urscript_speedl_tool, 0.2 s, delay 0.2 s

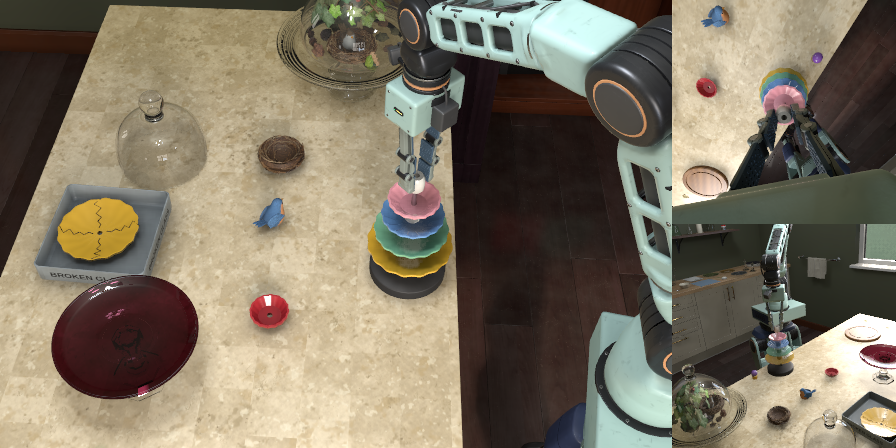R 118 905 861, 0 100 0, 77 0 64, 26. Base. Camera 1143, 0 77 64, 100 0 0

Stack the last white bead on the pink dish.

speedl(in_tool([0.000, 0.000, 0.041, 0.00, 0.00, 0.00]), a=5)
rq_move(217)
set_base([0.000, 0.000, 0.00])
